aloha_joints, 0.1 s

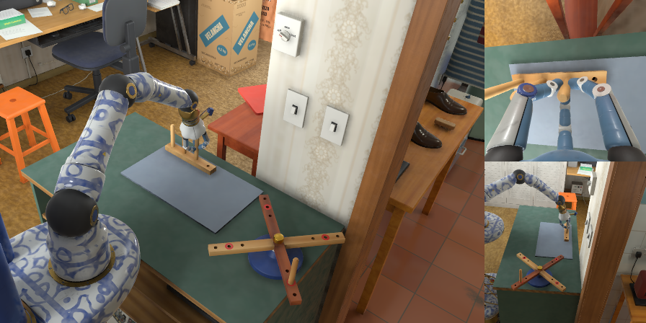R joints -30 59 -25 71 36 37 119, 697 188 92, 32 10 -94, -52 -81 -27, 10, tips 0 -12 146, 12 7 146, -12 6 146. Torso joints 580. Base. Camera -348 -728 1114, 65 44 -61, 61 -79 8
[-0.530, 1.033, -0.445, 1.234, 0.627, 0.653, 2.073, 0.07, 0.000, -0.012, 0.146, 0.012, 0.007, 0.146, -0.012, 0.006, 0.146, 0.580, 0.000, 0.000, 0.000]

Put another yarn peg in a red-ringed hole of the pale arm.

[-0.530, 1.032, -0.445, 1.234, 0.627, 0.651, 2.073, 0.00, 0.000, 0.001, 0.139, -0.006, -0.004, 0.134, 0.007, -0.004, 0.134, 0.580, 0.000, 0.000, 0.000]
